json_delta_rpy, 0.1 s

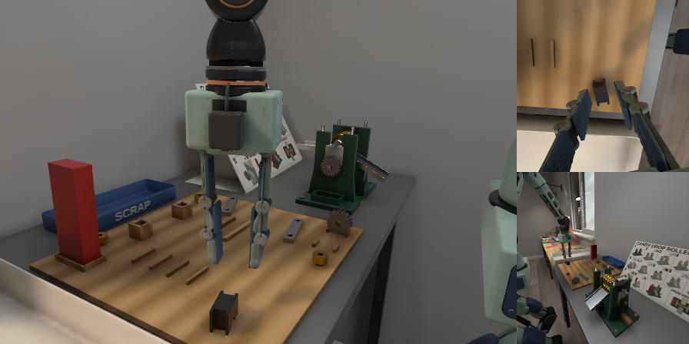R 364 213 105, -1 0 -100, -94 -34 1, 37. Base. Camera 150 548 312, 47 -84 -28, -87 -49 3

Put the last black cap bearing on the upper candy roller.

{"arm": {"position": {"x": -0.4, "y": 6.1, "z": -7.0}, "rotation": {"roll": 0.0, "pitch": 0.0, "yaw": -0.4}}}
